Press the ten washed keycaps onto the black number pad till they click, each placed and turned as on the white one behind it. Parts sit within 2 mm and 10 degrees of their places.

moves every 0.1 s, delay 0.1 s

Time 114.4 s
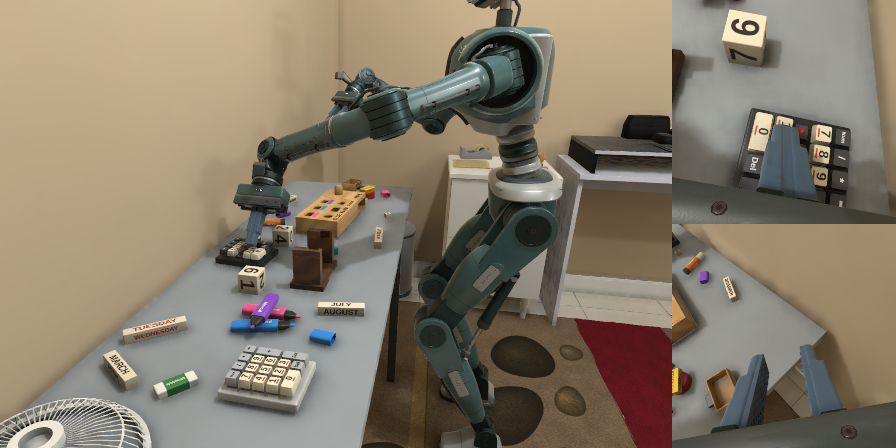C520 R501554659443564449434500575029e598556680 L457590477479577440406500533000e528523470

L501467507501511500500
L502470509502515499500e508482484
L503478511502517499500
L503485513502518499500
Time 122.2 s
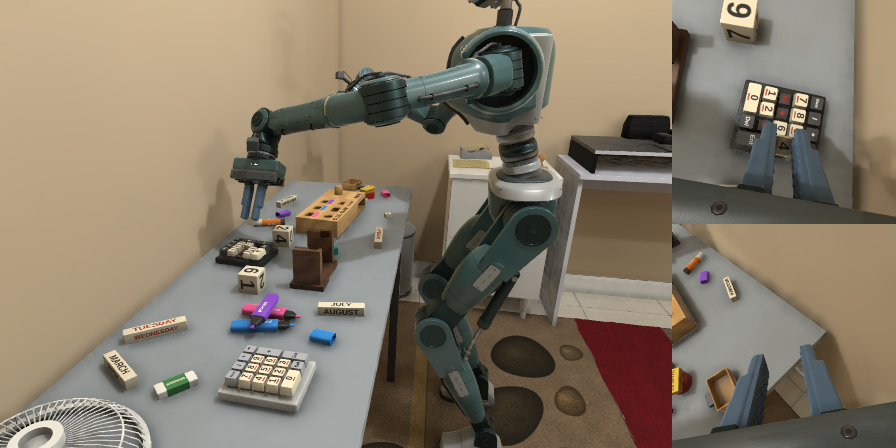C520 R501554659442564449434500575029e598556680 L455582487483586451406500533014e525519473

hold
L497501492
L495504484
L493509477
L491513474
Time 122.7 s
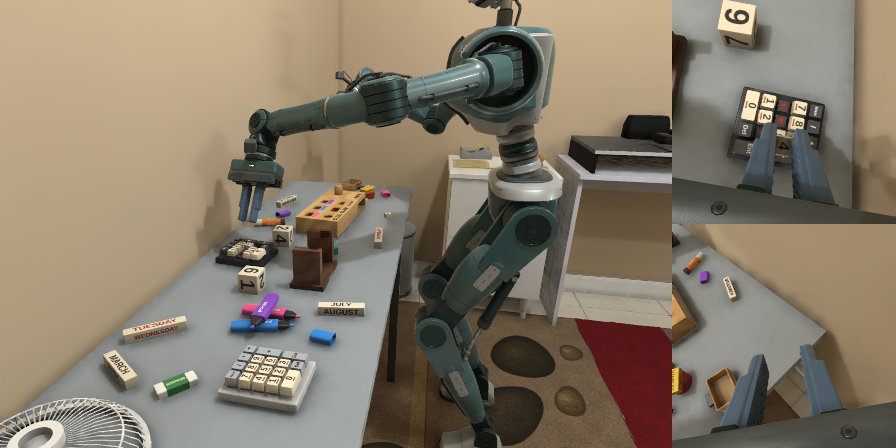C520 R501554659442564449434500575029e598556680 L454583483483586451406500533014e526520472

L493515478
L495515485
L497513492
L499511497
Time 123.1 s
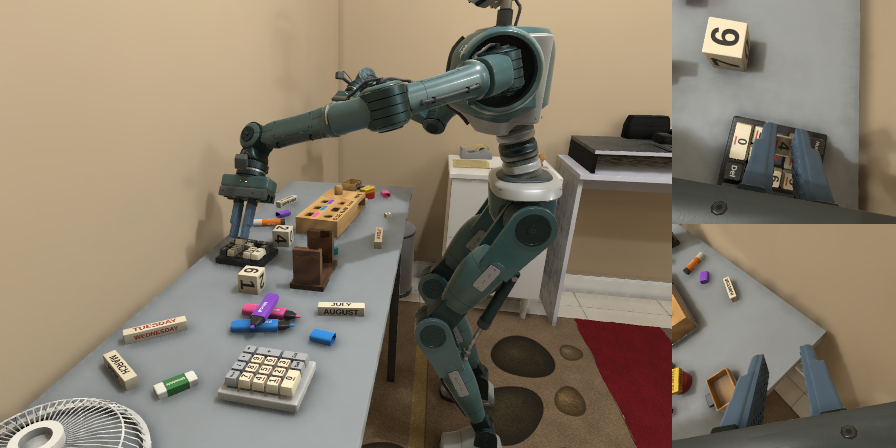C520 R501554659442564449434500575029e598556680 L451590474483586451406500533014e526523472

L500508500
L500505500
L500503500500499500500
hold
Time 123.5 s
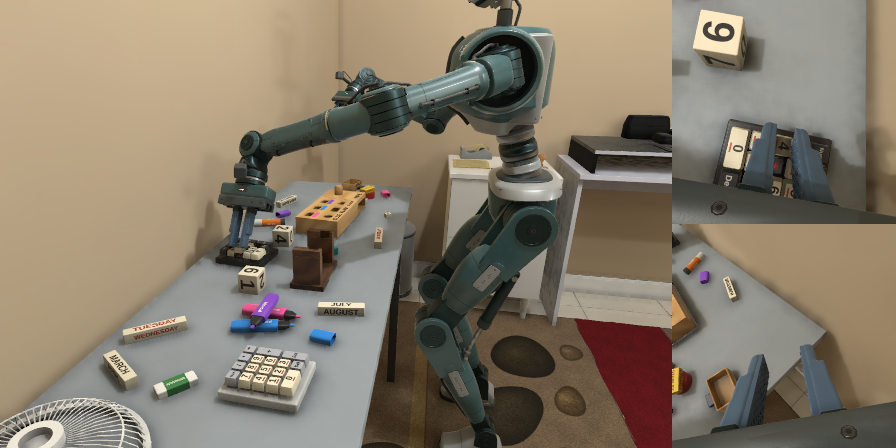C520 R501554659442564449434500575029e598556680 L451593474483586451406500533014e526524473

hold
hold
L500502500
L500503500
L500503500
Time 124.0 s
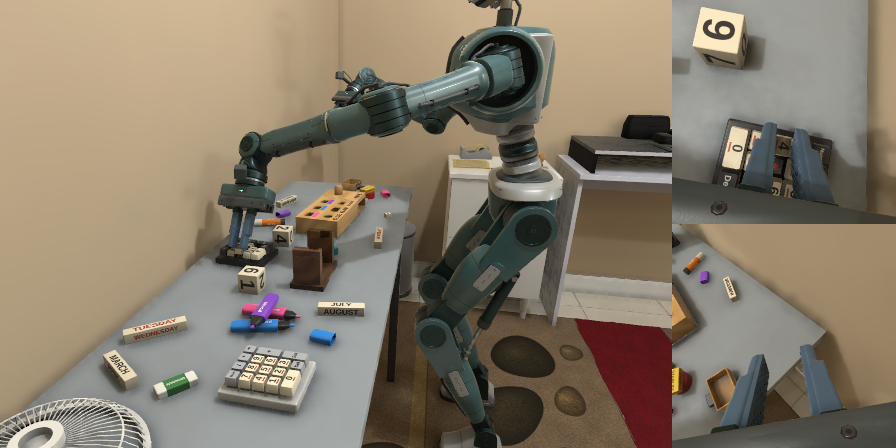C520 R501554659442564449434500575029e598556680 L451594474483586451405500532014e526524473

L500501500500500500510
L500500500500500500508
hold
hold
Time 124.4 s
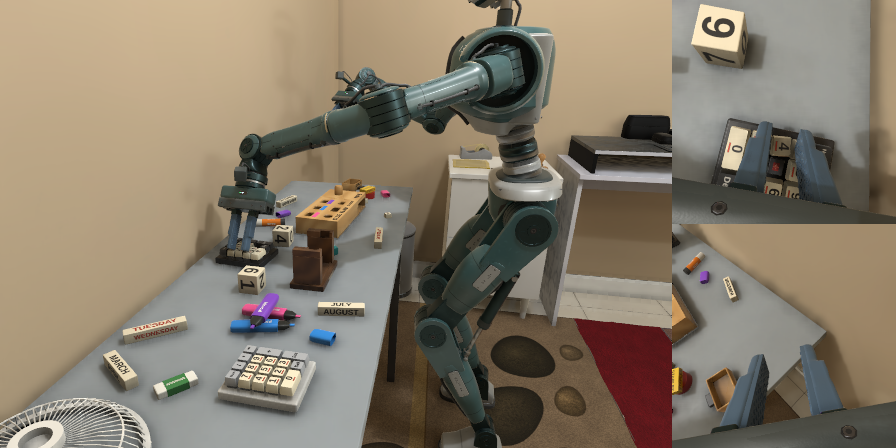C520 R501554659442564449434500575029e598556680 L451594474483586451405500532022e526524473

hold
L500498500
L500496500
hold
L500498500
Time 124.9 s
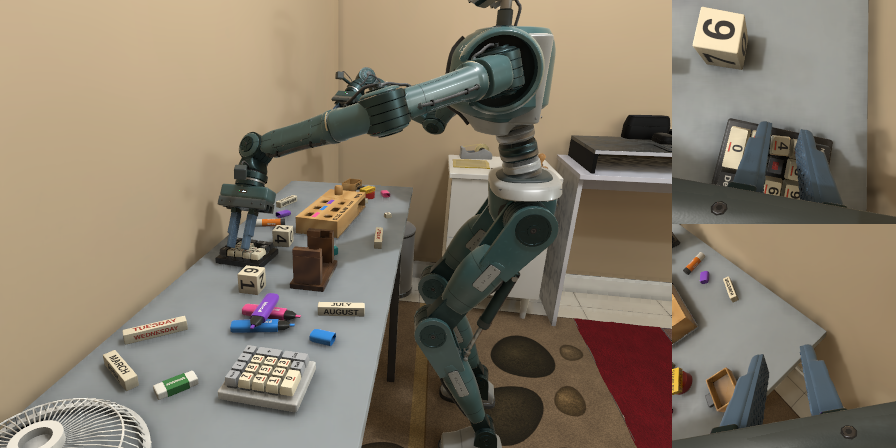C520 R501554659442564449434500575029e598556680 L451593474483586451405500532022e526524473

hold
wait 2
L501500500500500500477
hold
L500501500
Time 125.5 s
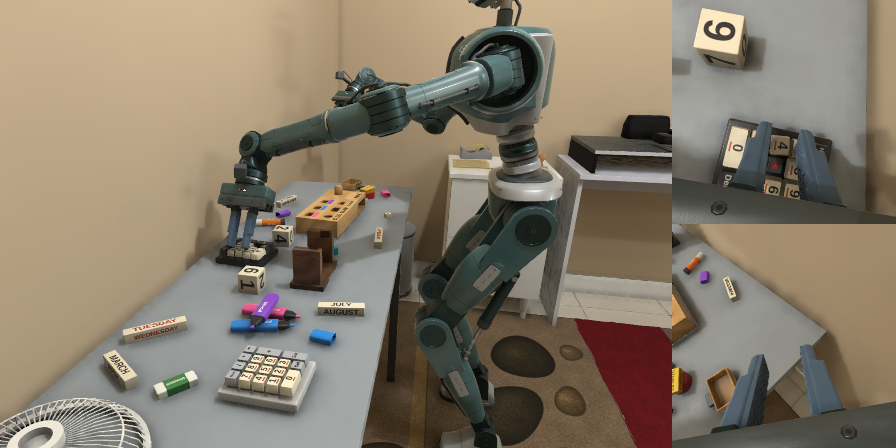C520 R501554659442564449434500575029e598556680 L451593474483586451405500532018e526524473

hold
hold
hold
hold
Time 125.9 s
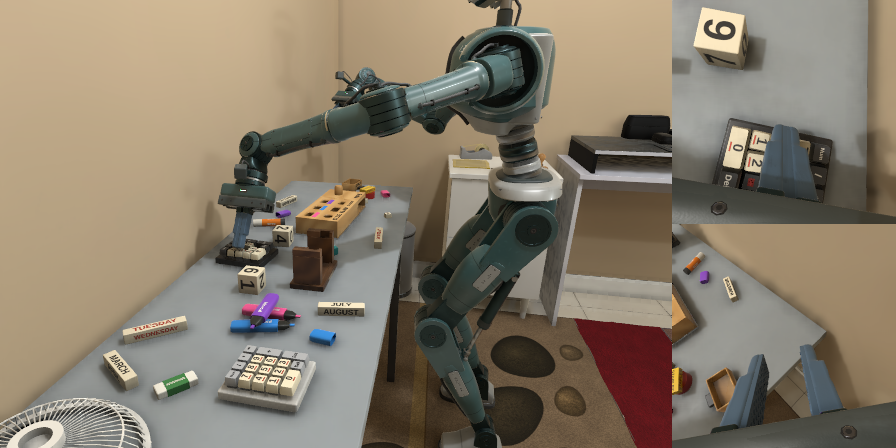C520 R501554659442564449434500575029e598556680 L451593474483586451405500532000e526524473

L500501500
L500503500
L500504500
L500503500
hold
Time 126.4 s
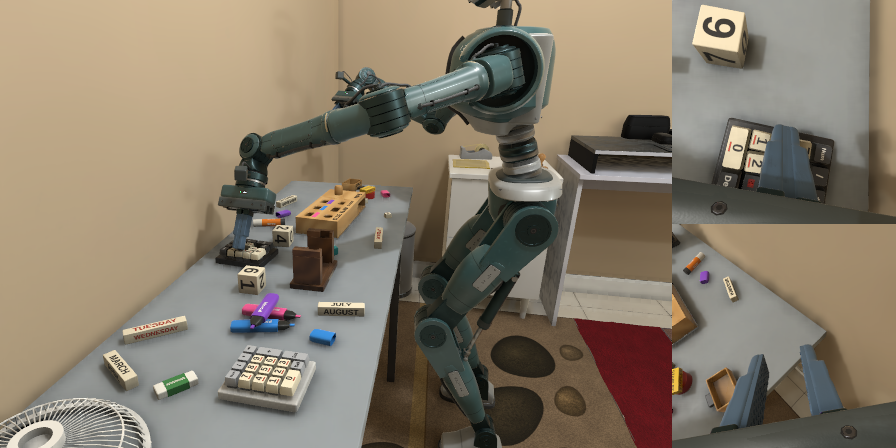C520 R501554659442564449434500575029e598556680 L451594474483586451405500532000e526524473

L500502500500502500500
L500502500500505500500
L500502500500507500500
L499502500500507500500
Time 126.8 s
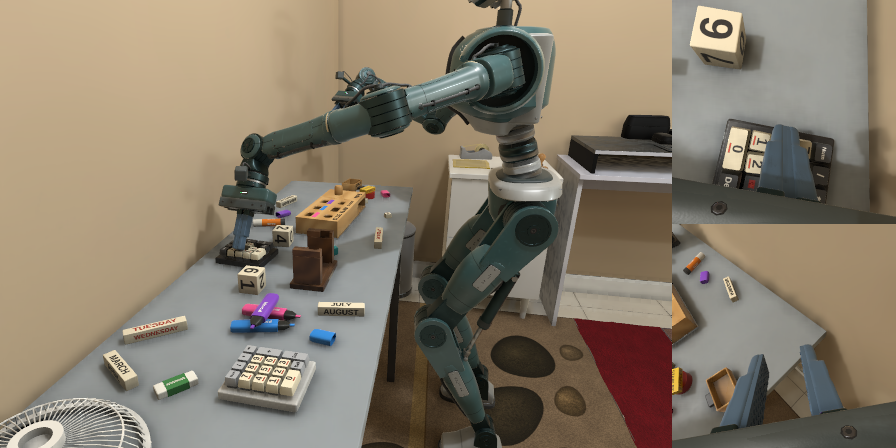C520 R501554659442564449434500575029e598556680 L451594474480585452407499537000e527524471

L500504500500505499500
L500508500501503499500
L500512500
L500518500
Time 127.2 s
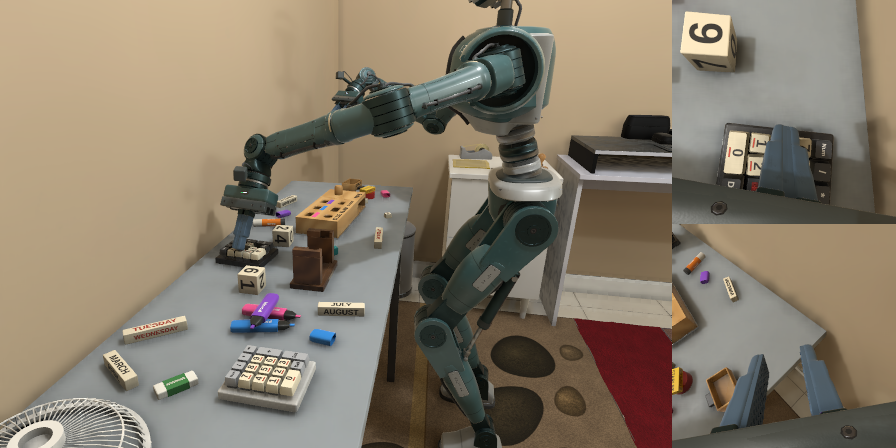C520 R501554659442564449434500575029e598556680 L451594474478586453409499542000e528524471

L500520500
hold
L500520500501501499500
hold
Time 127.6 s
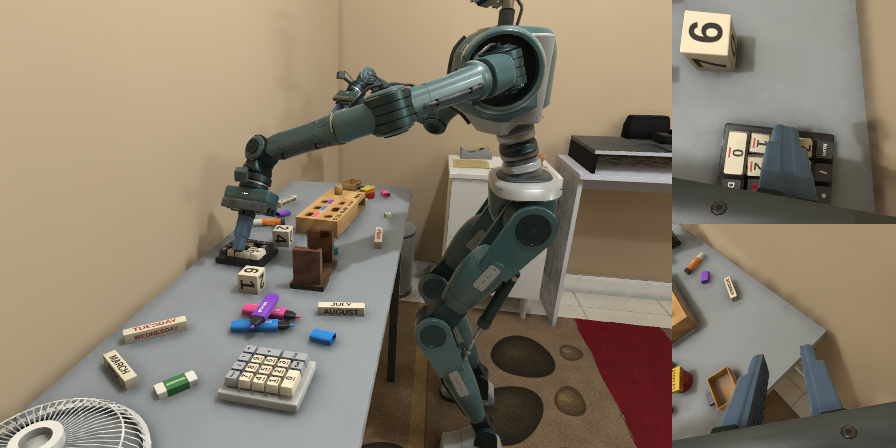C520 R502554659442564449434500575029e598556680 L451594474477585452409499542000e528524471

hold
L500509500
L500498500
L500490502501501499500
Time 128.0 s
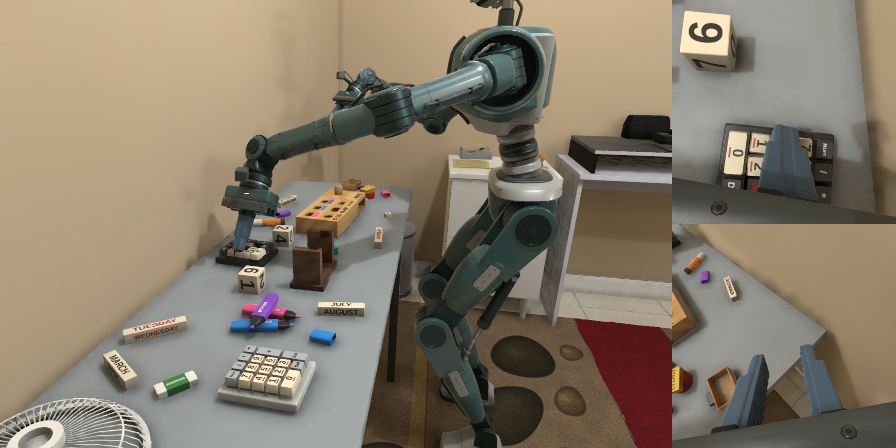C520 R501555659442564449434500575029e598556680 L451594474478585453410500543000e528524470

L499483503501503500529
L500486503501508500500
L500494502501514499500
L500497502502518499500
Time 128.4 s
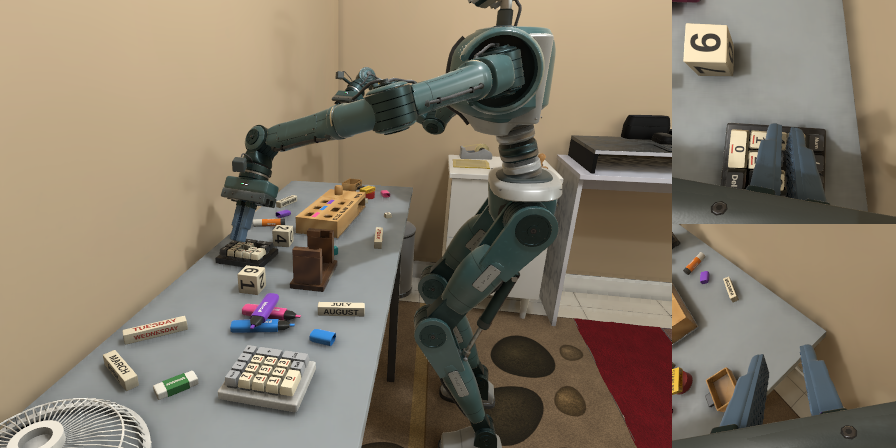C520 R501554659442564449434500575029e598556680 L451589475474586456414500551015e530521466

L500496502502519499500e510491485
L501496502502519499500
L501497503502519498500
L501497504502520498500
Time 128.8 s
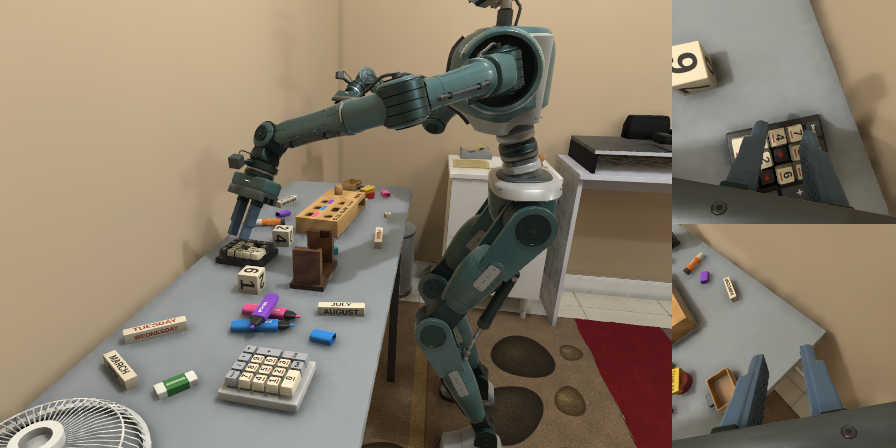C520 R501554659442564449434500575029e598556680 L451587476464588467432500573029e535518460

L501496504502520499500
L501496504501519499500
L501496505501519498500
L501496505501519498500
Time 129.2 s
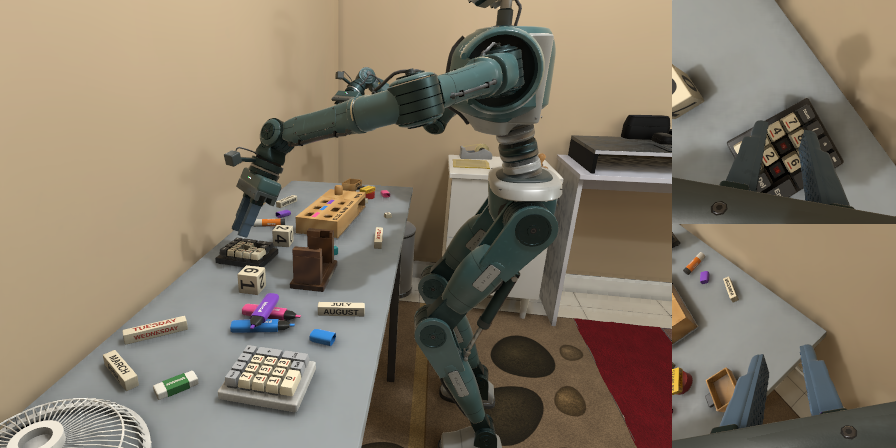C520 R501554659442564449434500575029e598556680 L451586478459589481457500590029e539517455

L502497505501519498500
L503497506501520498500
L503497506501520498500
L503497506500519498500
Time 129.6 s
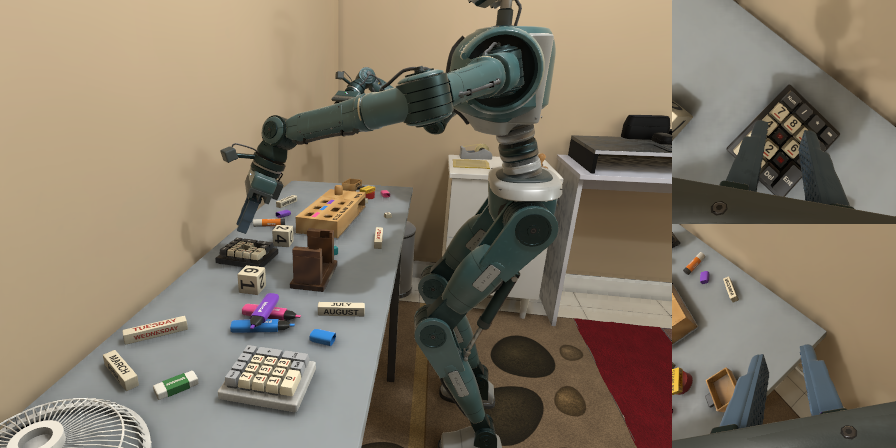C520 R501554659442564449434500575029e598556680 L452584480458590494486500599029e542516452

L504497506500519498500
L504496508500519498500
L504497508500520498500
L505497509500520498500
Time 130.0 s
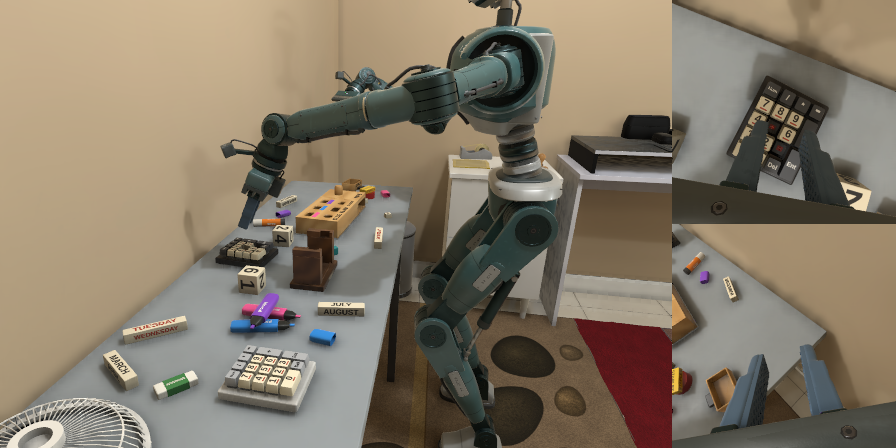C520 R501554659442564449434500575029e598556680 L454583484461592506516500599029e543516451

L506497509500519498500
L506497509499519498500
L507498509499520498500
L507498511499520498500
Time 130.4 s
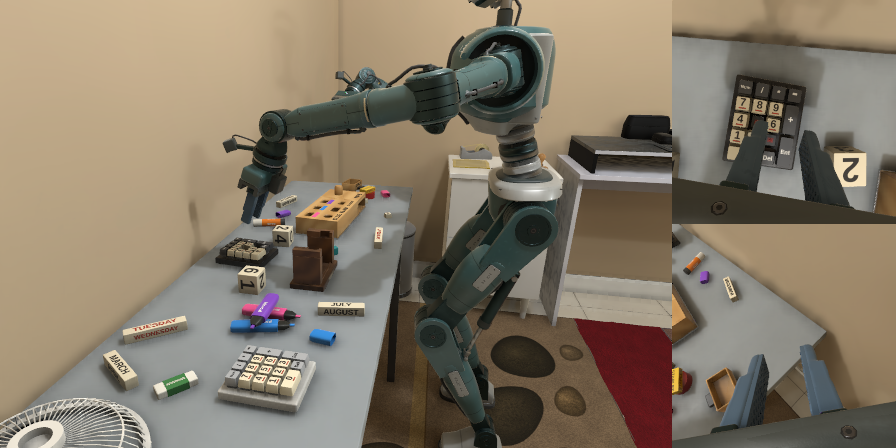C520 R501554659442564449434500575029e598556680 L457581488467593516545500590029e543516451

L508498511499519499500
L509497511499519499500e498496501
L510498512499520498500
L510498513499520498500
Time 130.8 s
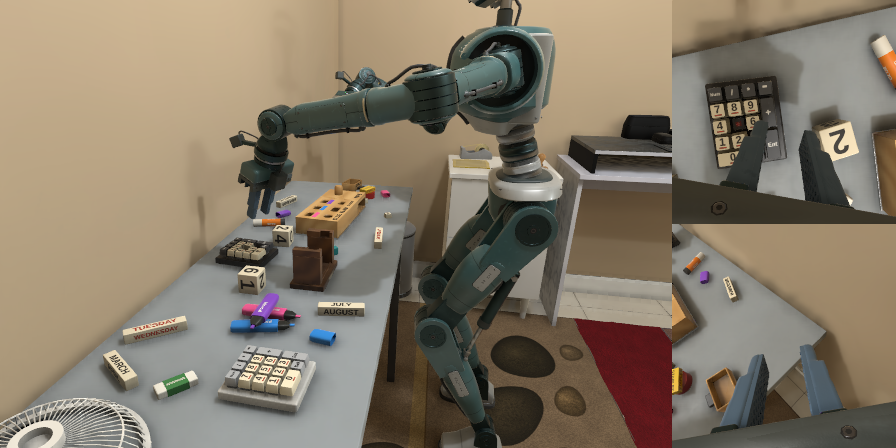C520 R501554659442564449434500575029e598556680 L461580492475594524569500572029e542515452

L511498513499519499500
L512498514499519499500
L513499514498519499500
L514499515498519499500
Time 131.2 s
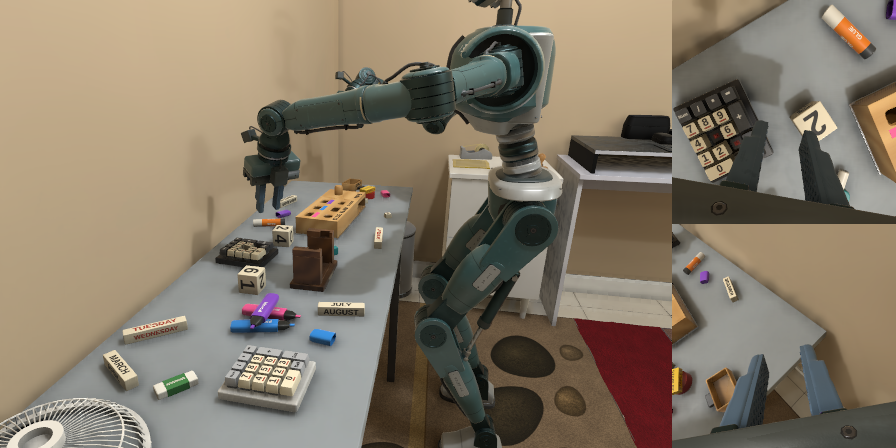C520 R501554659442564449434500575029e598556680 L466579498485595528588500548029e541515453

L515498515499519499500
L516498515499520499500
L517499516498520499500
L518499517498519499500
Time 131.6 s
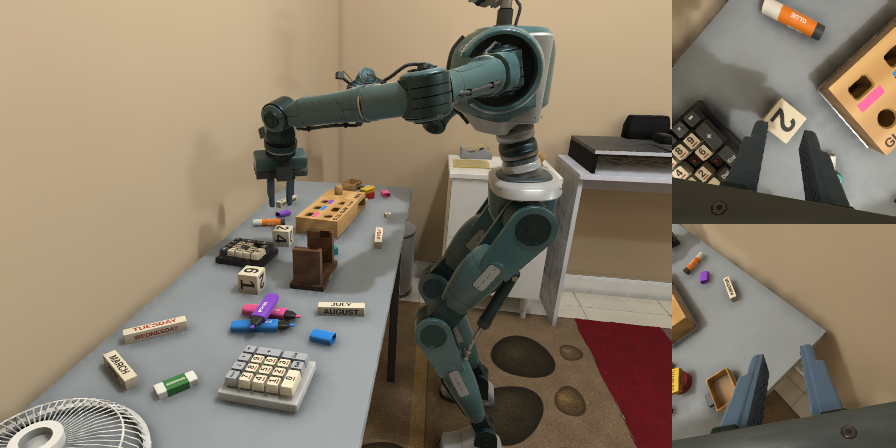C520 R501554659442564449434500575029e598556680 L473579505494596528598500520029e540515453

L519499518498519500500
L520499518498519500500
L521500519498519500500
L523500519499520500500
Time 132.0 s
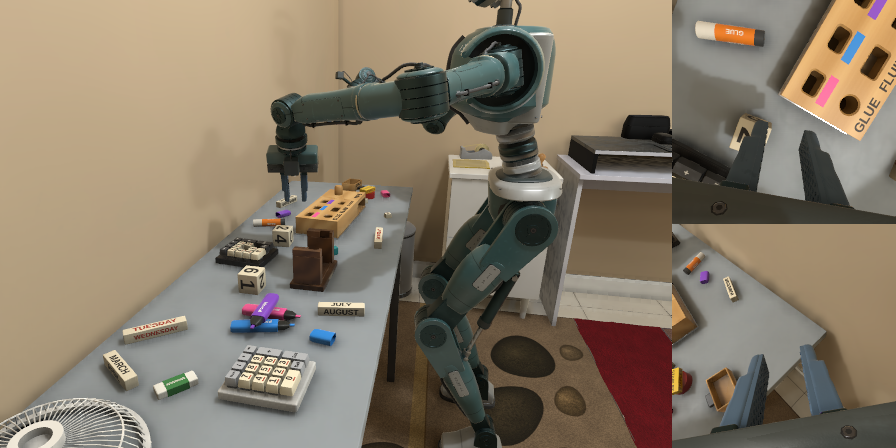C520 R501554659442564449434500575029e598556680 L481578513502597525600500490029e539515455

L524500519499519500500
L526500520498519500500e496496503
L528501521498520500500
L528500522499519501500
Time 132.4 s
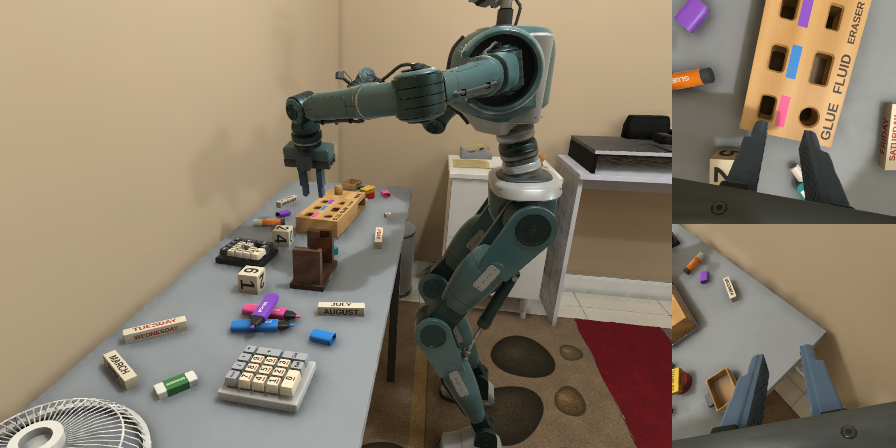C520 R501555659443564449434500575029e598556680 L493579522509597521592500461029e538514456

L529501522499519501500
L532502522499519500500
L533502522499519501500
L534503522498519501500
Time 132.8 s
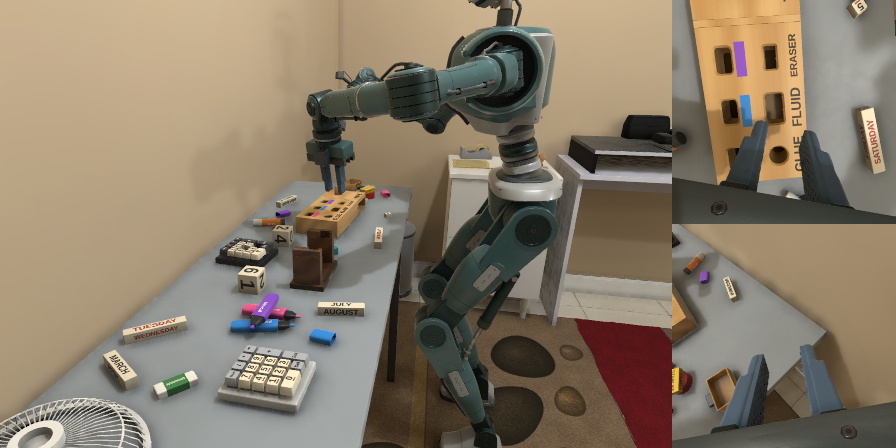C520 R501554659443564449434500575029e598556680 L506579532513598515576500435029e535515459

L535503523498520501500
L536504523499520501500
L537505522500519501500
L536506521500518501500
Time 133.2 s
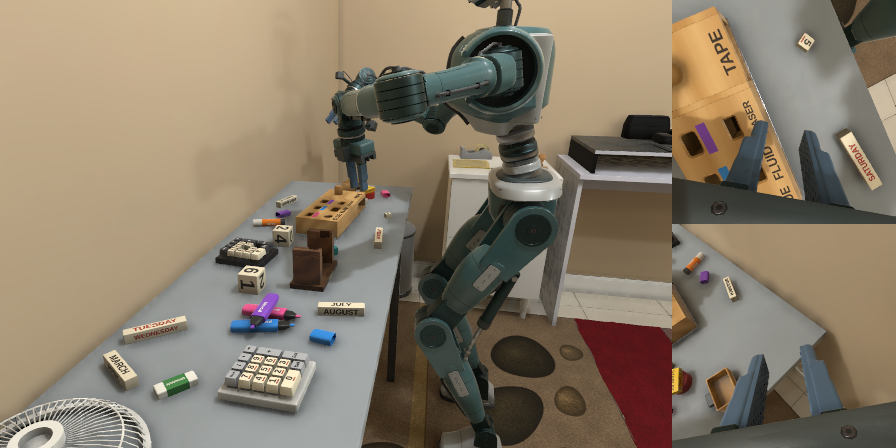C520 R501554659442564449434500575029e598556680 L522581542514599509553500415029e530518465

L532507519499516501500
L525507515500514501500
L518507511500511501500e492504514
L511506507500507500500e494501511
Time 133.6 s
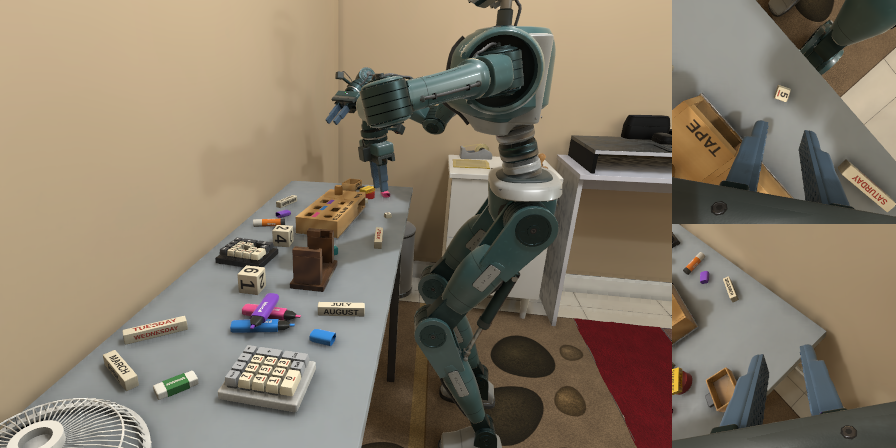C520 R501554659443564449434500575029e598556680 L535584549514599505532500405029e525520473

L505504504500504500500
L502502502
hold
hold
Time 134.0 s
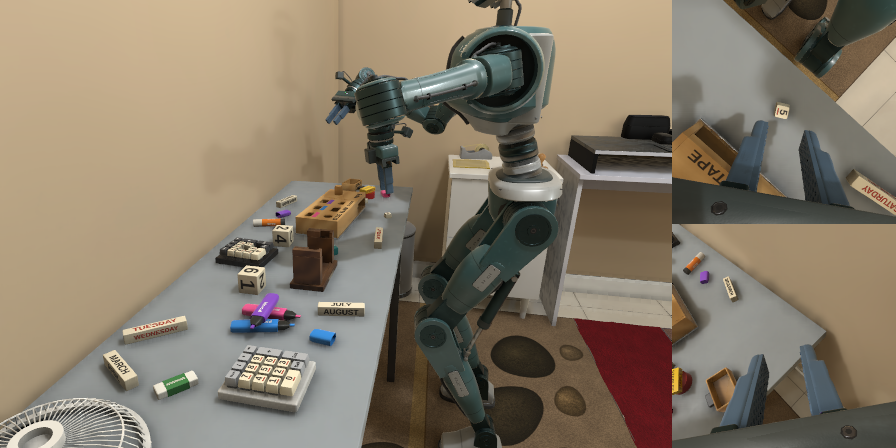C520 R501554659442564449434500575029e598556680 L538586551514599503526500404029e524521475

L505510501
L510521503
L509526503
L505527502
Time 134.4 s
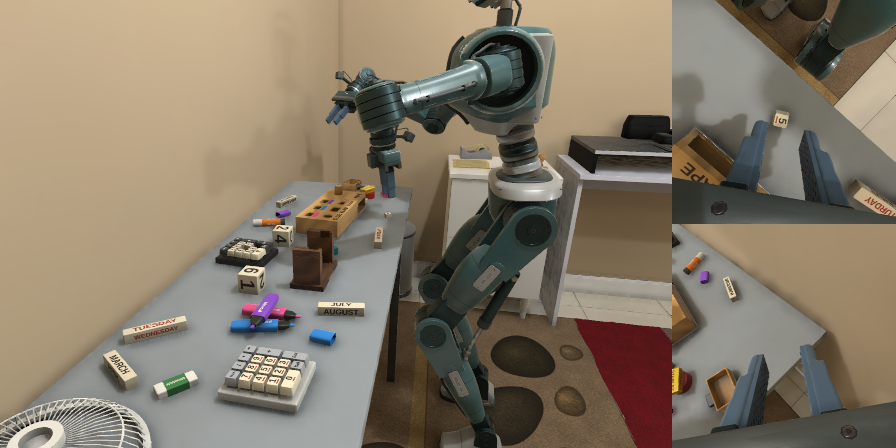C520 R501554659443564449434500575029e598556680 L540592552514599503527500404029e524525477

L503523501
L501518500
L500512500
L501507500
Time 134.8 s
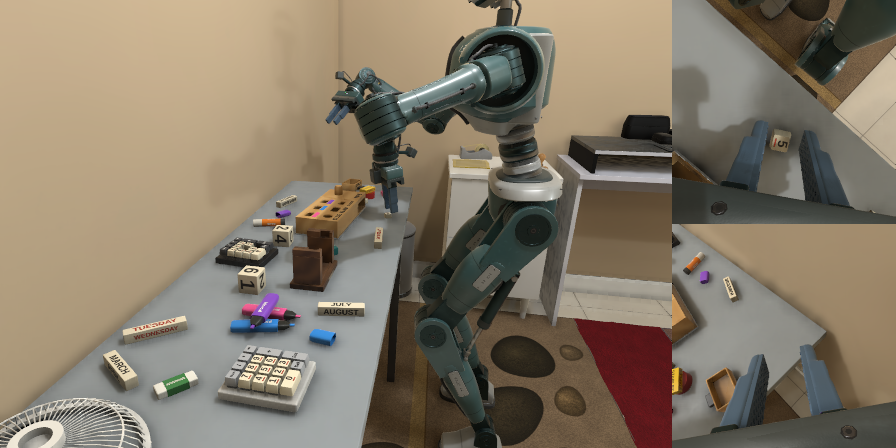C520 R501554659442564449434500575029e598556680 L541601552514599503527500404029e525529478

L500503500
hold
hold
L499499500500500500496
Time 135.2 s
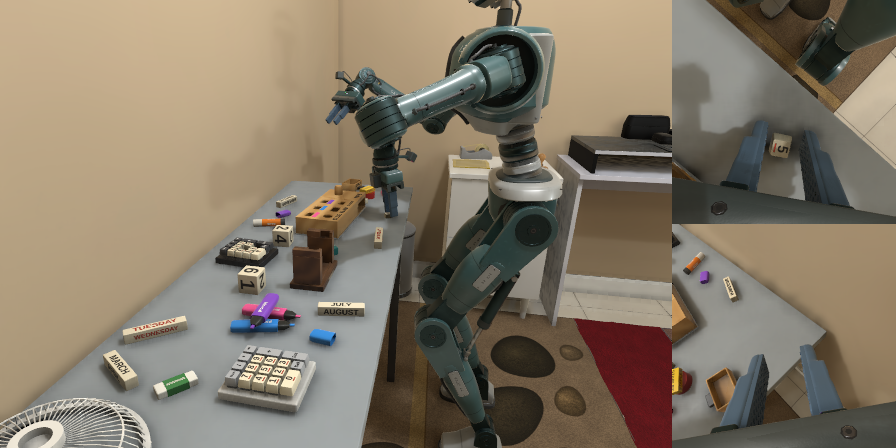C520 R501554659442564449434500575029e598556680 L541602552514599503527500404029e525530478

L499499500500500500481
hold
hold
hold
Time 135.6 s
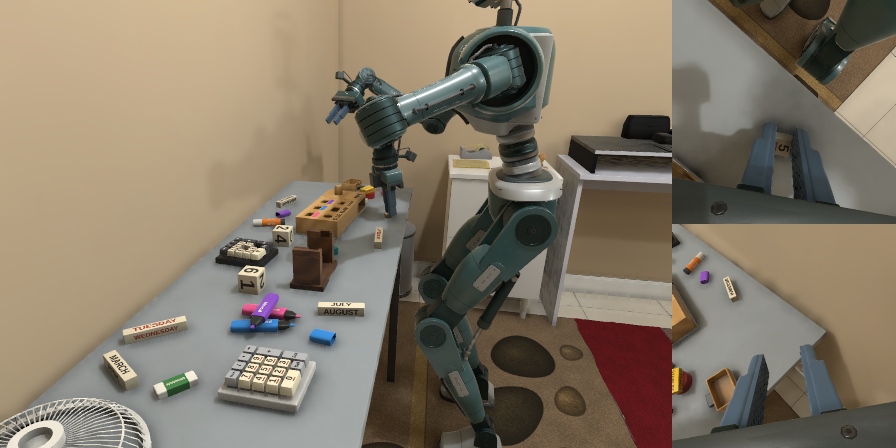C520 R501554659442564449434500575029e598556680 L541602552514599503527500404015e525530478

hold
L500500500500500500495
L500500500500500500504
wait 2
L498490499
L497479498500499500500
L494476496500494500500
L491476493500488500500
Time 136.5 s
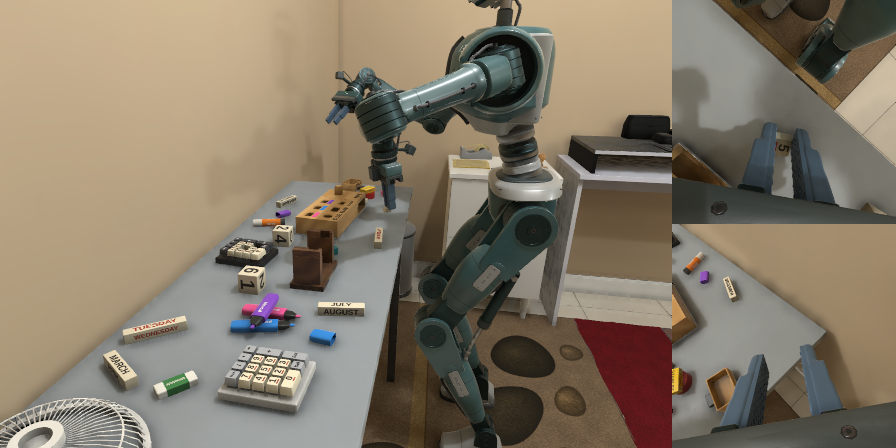C520 R501554659442564449434500575029e598556680 L539595551513599504530500405015e525526475

L489480491500483500500
L488484490500481500500
L487487490499481500500
L487489490499481500500
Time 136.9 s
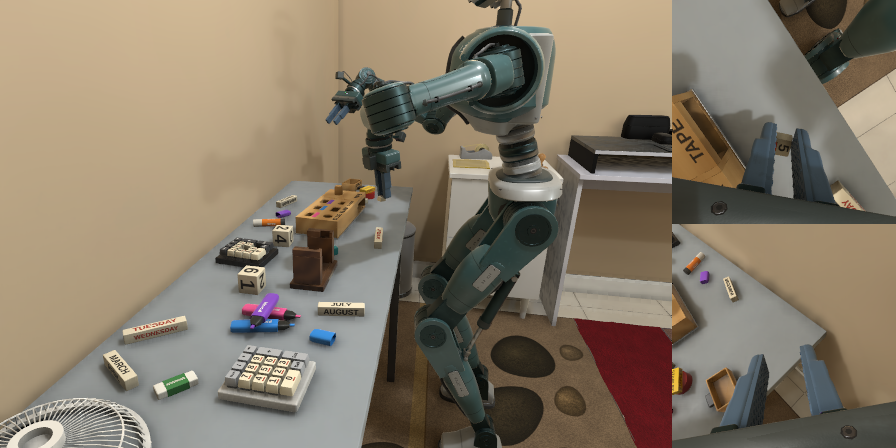C520 R501554659442564449434500575029e598556680 L534587547512599508555500417015e529522468

L486491490500481500500
L487493490500481500500e508491487
L486493490500481500500
L486494489500481500500
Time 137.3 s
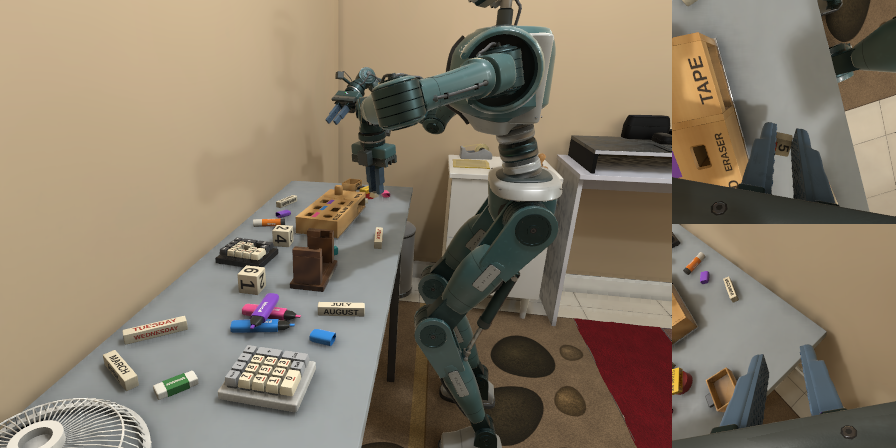C520 R501554659442564449434500575029e598556680 L528583542509599511577500437015e532518463

L485495489500481500500
L485495489499481500500
L485495489499481500500
L486496488500480500500
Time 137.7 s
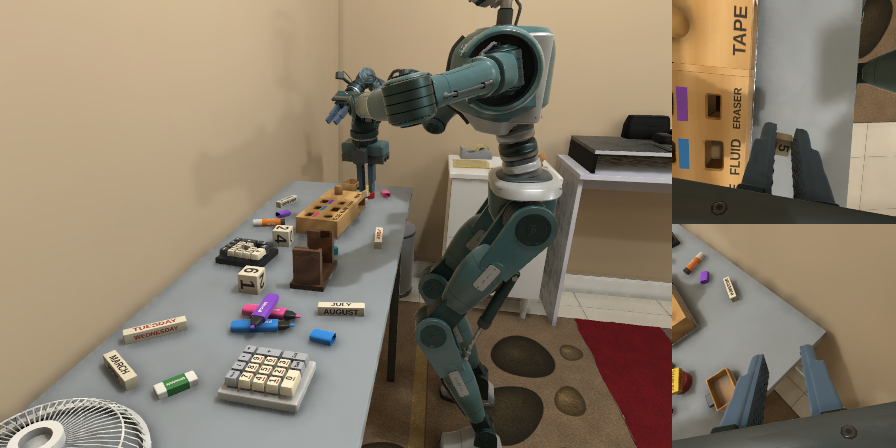C520 R501554659442564449434500575029e598556680 L521581537506599513593499462015e536517458

L486496488500481500500
L485497488500481500500
L485497489499481501500
L485497489499481500500
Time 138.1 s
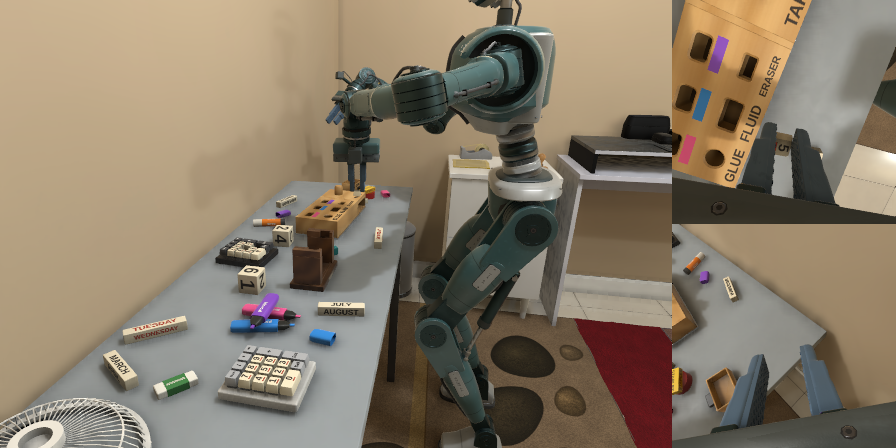C520 R501554659442564449434500575029e598556680 L515579532501599514600500492015e539516454

L485497488500481500500
L485498488500481500500
L485498489500481500500
L485498488500481501500
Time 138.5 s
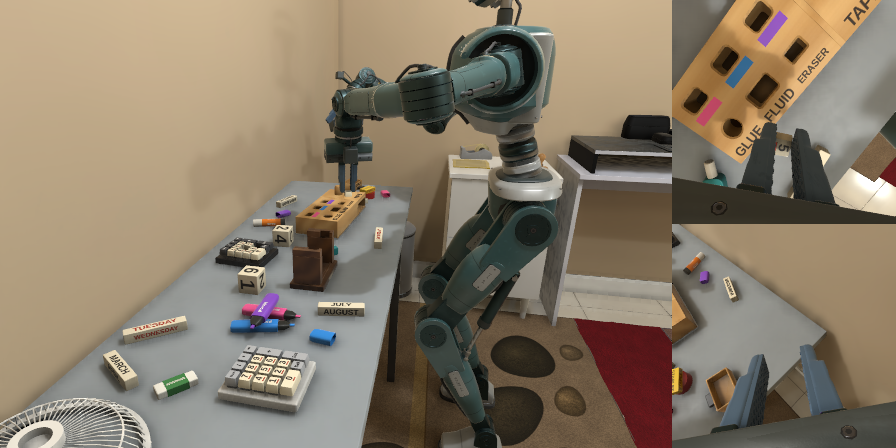C520 R501554659442564449434500575029e598556680 L508578527498599514598499521015e542515452

L485498488499481501500
L485499488499480500500
L485499489500481500500
L485499488500481500500
